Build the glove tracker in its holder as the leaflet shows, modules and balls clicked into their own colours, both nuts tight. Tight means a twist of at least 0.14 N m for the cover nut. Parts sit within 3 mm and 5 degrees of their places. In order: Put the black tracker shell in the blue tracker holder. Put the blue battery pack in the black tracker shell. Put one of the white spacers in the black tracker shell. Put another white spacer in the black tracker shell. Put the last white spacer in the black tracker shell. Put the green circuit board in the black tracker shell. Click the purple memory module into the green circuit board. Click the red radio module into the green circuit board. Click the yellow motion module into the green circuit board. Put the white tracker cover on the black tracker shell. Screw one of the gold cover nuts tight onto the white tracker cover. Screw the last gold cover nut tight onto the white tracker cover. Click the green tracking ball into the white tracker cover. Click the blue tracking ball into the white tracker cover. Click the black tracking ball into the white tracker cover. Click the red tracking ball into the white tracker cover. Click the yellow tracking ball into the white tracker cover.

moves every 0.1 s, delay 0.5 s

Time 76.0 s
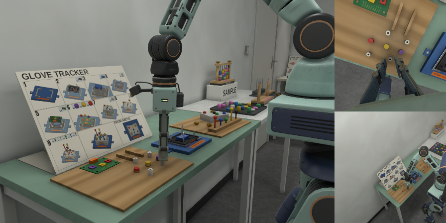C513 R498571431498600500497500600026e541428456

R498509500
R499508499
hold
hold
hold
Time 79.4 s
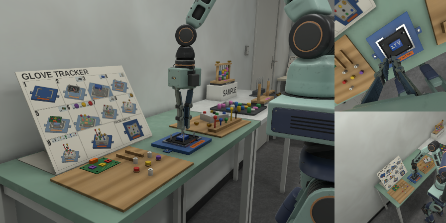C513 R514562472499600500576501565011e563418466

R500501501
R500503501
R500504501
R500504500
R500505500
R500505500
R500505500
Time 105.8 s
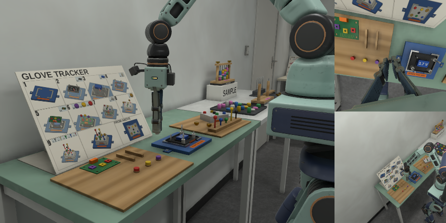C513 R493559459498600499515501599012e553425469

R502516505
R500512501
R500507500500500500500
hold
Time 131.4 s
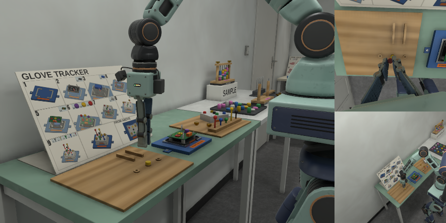C513 R486561432498600500529501596014e542425454

R524500546
R520502538
R513510525
R506516513
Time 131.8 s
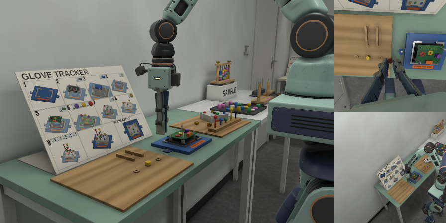C513 R497560455499600499528501596014e554422465

R502516505
R500511501
R500506500
R500503500
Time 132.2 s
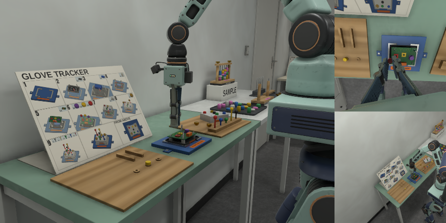C513 R508560475498600499528501596014e564421473

hold
hold
hold
R499500499
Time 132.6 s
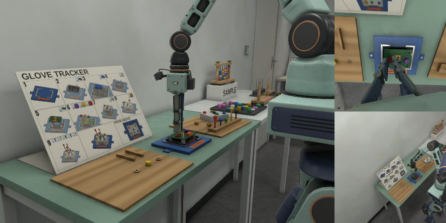C513 R510566478499600500528500596014e562425476

R499502498
R499503498
R500504499
R500505500500499500500
R500505500
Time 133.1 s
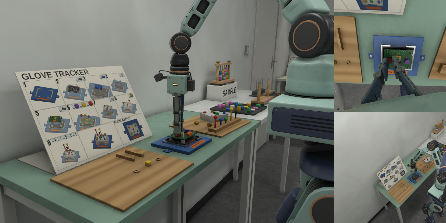C513 R510567478499600500528500596014e561425476

R499504500
hold
R500500500
hold
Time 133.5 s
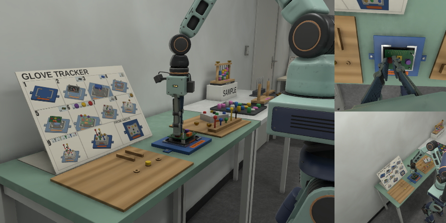C513 R509568478499600500528500596014e560425476

hold
hold
hold
hold
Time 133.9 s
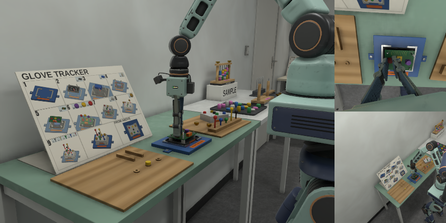C513 R509569478499600500527500596014e559426476

R499501500500500500515
R499501500500500500509
hold
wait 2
R501496500
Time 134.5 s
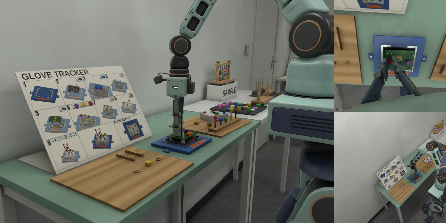C513 R509569478499600500528500596014e560426476

R501490500
R499484497
R496481492500498500505
R491485481500495500500
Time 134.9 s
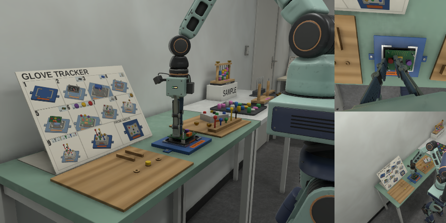C513 R509569478499600500527500596023e559426476

R484493467500492500500
R478499454500489500500
R474500447500487500500
R473502445499486500500e473508488
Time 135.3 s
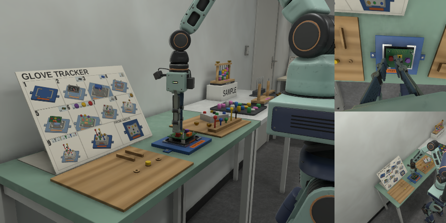C513 R509564477499600500527500596023e562424474

R473505443499485500500e470511488
R475512448500486500500e467515486
R478522454500488500500
R484524468499492501500
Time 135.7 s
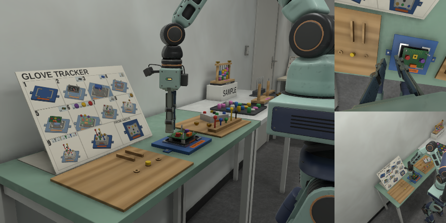C513 R501561461499600500514500599028e558422468

R491518482499496501500
R497509493
R499504498
hold
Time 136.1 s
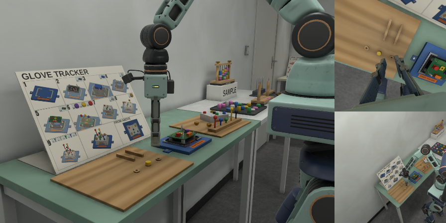C513 R491565437499600500493500600028e545426462

hold
R500500500500499500500
R500503500
R499507501
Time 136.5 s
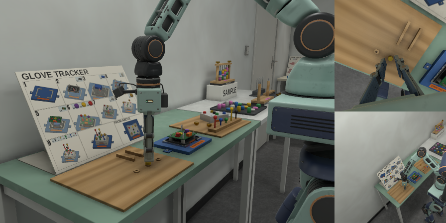C513 R487572430499600499487500599028e536432458

R499509501
R500508500
R500504500
hold
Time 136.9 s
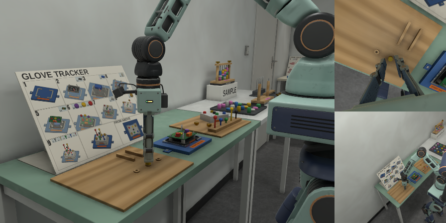C513 R487572430499600499487500599028e536433458

hold
R500500500500500500479
hold
hold
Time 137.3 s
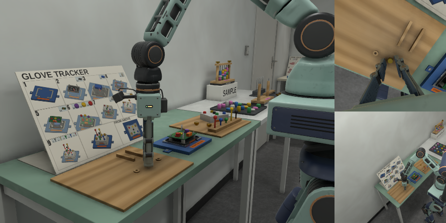C513 R487575430499600499487501599028e534435458

hold
hold
hold
hold
hold
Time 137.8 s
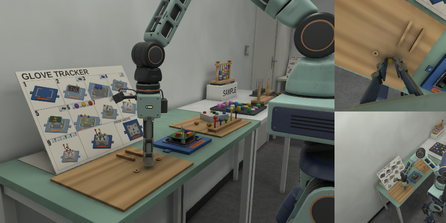C513 R487575430499600499487501599018e533435458

R500496500
R501490501500499500500
R503478506500498500500
R507468514500496500500
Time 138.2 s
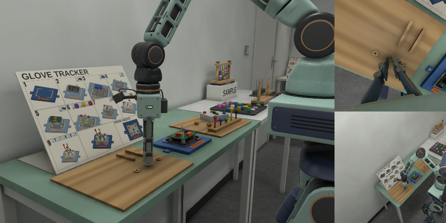C513 R487575430499600499487501599014e533435458

R513468526500491500500
R518476537499487499500e536487525
R522488546499484499500e534494530
R524496551500482499500e532498530
R525500551500482499500
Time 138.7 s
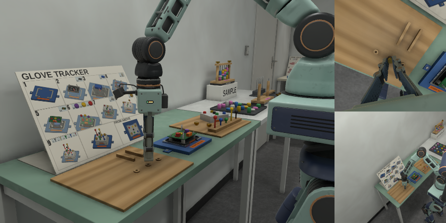C513 R487571431499600500485500599014e537432459

R525501552500482499500
R524500552500482499500
R523500549501483500500
R520501541501486500500e526505519
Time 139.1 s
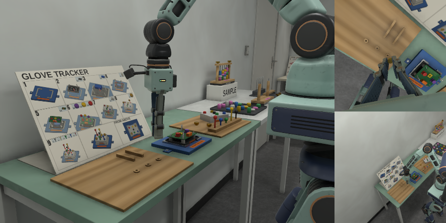C513 R494560446498600499468501595014e552425468

R516503533501488499500
R509510521500493499500
R504516509500497500500
R501515503
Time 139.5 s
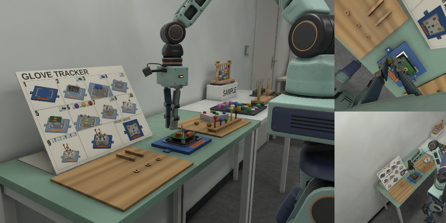C513 R505560469499600498443501582014e566426480

R501511500
R500506500
R500503500
hold
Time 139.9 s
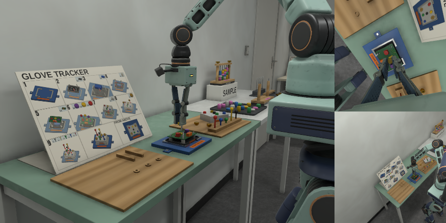C513 R511562484500600498430502571014e574429488

hold
hold
R500501501
hold
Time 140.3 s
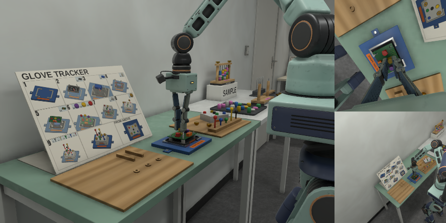C513 R512567484500600498429501571014e572431489

R500503500
R500504500
R500505500
R500505500
hold
R500503500
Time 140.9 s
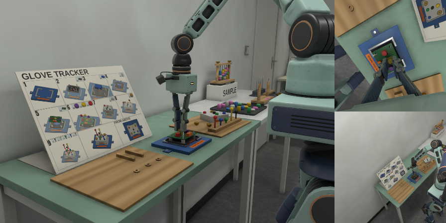C513 R512567485499600498429501571014e571432489

hold
hold
R500500500
hold
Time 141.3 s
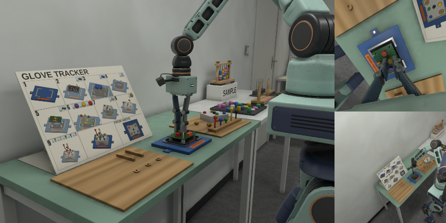C513 R512569485499600499429501571014e570432490

hold
hold
R500501500500500500515
R500501500500500500509
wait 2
R500498500
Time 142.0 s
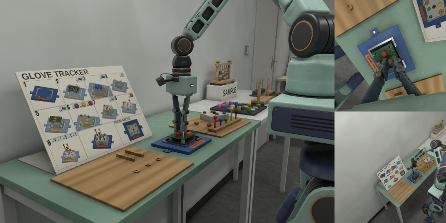C513 R512569485499600498429501571014e570432490

R500494500
R501487502
R503475505
R507471513500501500540
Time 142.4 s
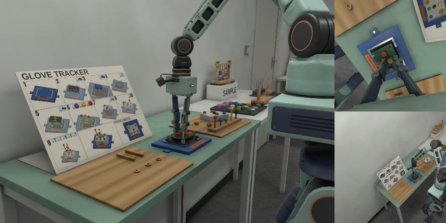C513 R512569485499600498429501571023e570433490

R515479526500503500540
R522490539500504500540
R527497549500505500540e529505511
R530500553499506499540e529510515
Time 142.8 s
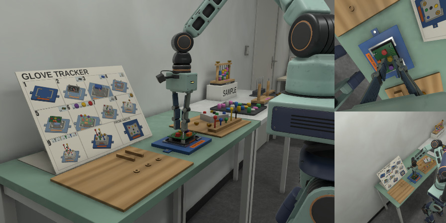C513 R512565485499600499429501571023e572431489

R530500553500506500540e526510513
R530500553501506500528
R530500553501506500500
R530500553500505500500
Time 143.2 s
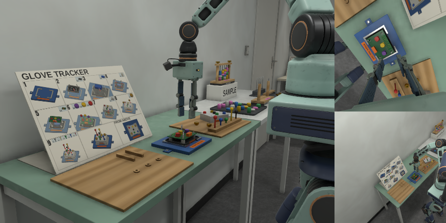C513 R519557498499600499433500574049e582427487

R531500554500506500500
R531501555501506500500e517519513
R529502553501506500500e514521514
R528507550501505499500e510523515
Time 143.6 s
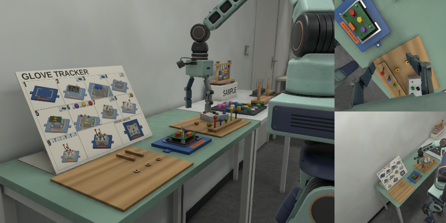C513 R532557522499600499440500580098e594431493

R524516543501504499500
R517521532501504500500
R509518518
R504512508
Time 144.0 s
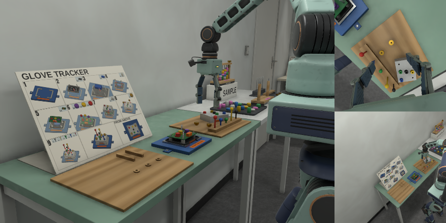C513 R545557546498600498447501585098e603438499

R500505502
R499502500
hold
hold
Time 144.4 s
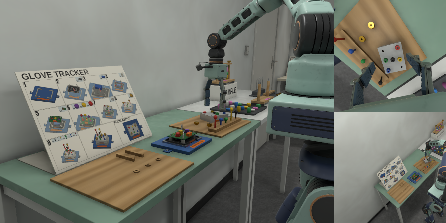C513 R554564562498600498452501588098e606449505

R500503500
R500507500501501500500
R500515500
R500519500
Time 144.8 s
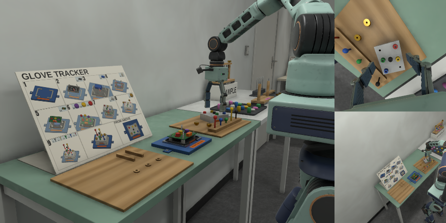C513 R555566564498600499452500588098e606451507

R500516501
R500509500
R500504500
hold
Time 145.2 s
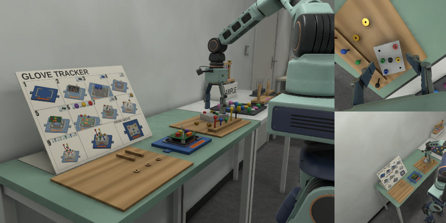C513 R555568563499600500453500588098e605452507

hold
R500499500500500500470
hold
R500500500
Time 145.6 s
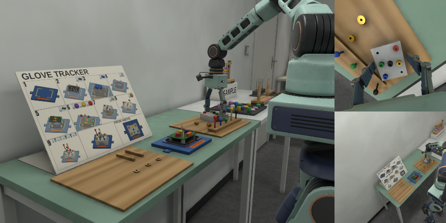C513 R555574564499600500453500588098e605455509

hold
hold
hold
hold
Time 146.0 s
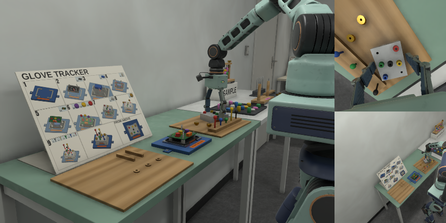C513 R555574564499600500453500588091e605455509

hold
R500496500
R499490499
R496477493500499500500
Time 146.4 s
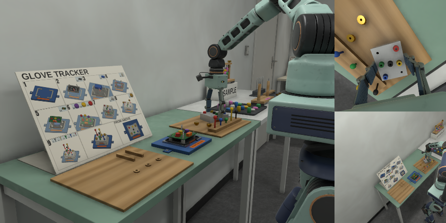C513 R555574564499600500453499588079e605455509

R493466486500497500500
R487462474500495500500e502471483
R481466462499493500500e500471481
R476479454499492499500e495474482
R474490450499492499500
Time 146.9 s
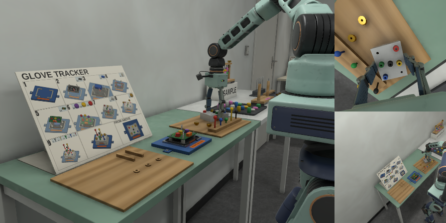C513 R555572563499600500453499588079e605454508

R473497449499491500500
R472499449499491500500
R473500448499491500500
R473500449499491500500e485490491
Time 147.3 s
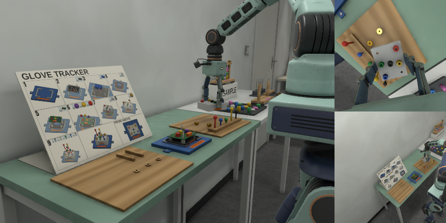C513 R549558553498600500447499585079e605441501

R473500448499490500500e484492492
R474501450499491500500e481492492
R473500449499491500500e479492492
R473500449499491500500e477494492
